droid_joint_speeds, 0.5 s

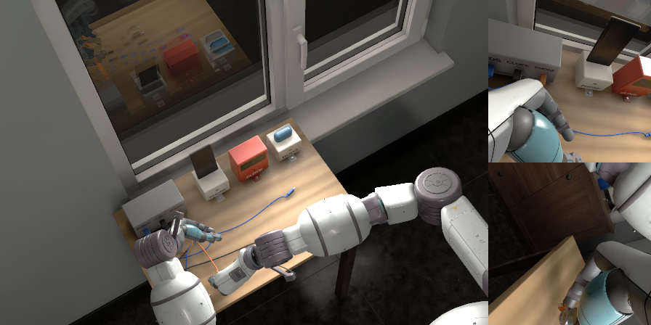R joints 102 15 -92 93 58 -39 -25, 725 248 38, 51 9 -86, -17 98 0, 0, tips 21 47 153, 24 70 155, 9 54 88. L joints 69 23 -8 81 56 -98 47, 825 219 105, -32 -73 -61, -82 -11 57, 9, tips 22 -37 153, 24 -79 155, 9 -54 93. Torso joints 398. Base. Camera 81 417 1946, 43 -19 -88, -51 -86 -7

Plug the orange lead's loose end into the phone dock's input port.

[0.19, 0.02, -0.16, -0.02, 0.34, 0.04, -0.76, 1.00, 0.000, 0.000, 0.000, 0.000, 0.000, 0.000, 0.000, 0.002, -0.004, 0.00, 0.00, 0.00, 0.00, 0.00, 0.00, 0.00, 0.93, 0.000, 0.000, 0.000, 0.000, 0.000, 0.000, 0.000, 0.000, 0.000, 0.000, 0.000, 0.000, 0.000]
